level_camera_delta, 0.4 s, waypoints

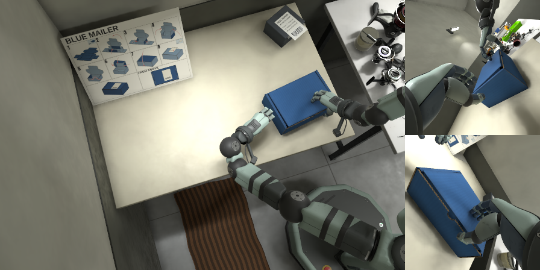R 425 1191 457, -8 99 11, -59 -14 79, 51, tips 13 8 104, 18 72 105, 3 71 105, -11 71 102. L 222 1172 399, 41 80 43, -59 59 -55, 31, tips 12 -18 104, 18 -61 105, 4 -61 105, -11 -62 102. Base. Camera 1291, -1 96 28, 100 1 0

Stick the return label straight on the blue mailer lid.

R500503500500500500501t500500500i500500500m500500500r500500500 L500500500500500500499t500500500i500500500m500500500 B500500500
